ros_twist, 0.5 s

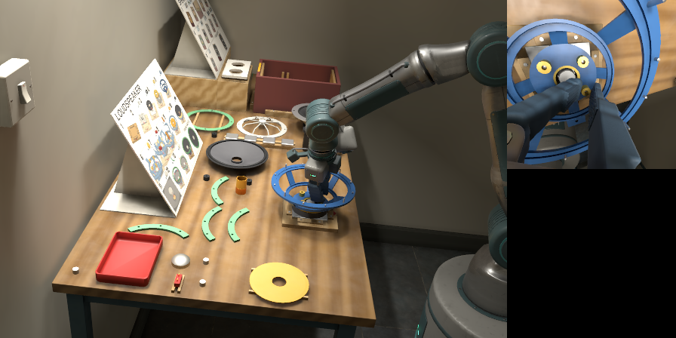R 494 -37 56, -1 -35 -94, 2 -94 35, 17. Base. Camera 185 1121 762, 35 -80 -49, -90 -44 8

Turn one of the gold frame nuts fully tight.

twist: {linear: {x: -0.002, y: 0.008, z: -0.011}, angular: {x: 0.00, y: 0.00, z: 0.00}}
gripper: {position: 0.000}
cmd_vel: {linear: {x: 0.000, y: 0.000}, angular: {z: 0.000}}
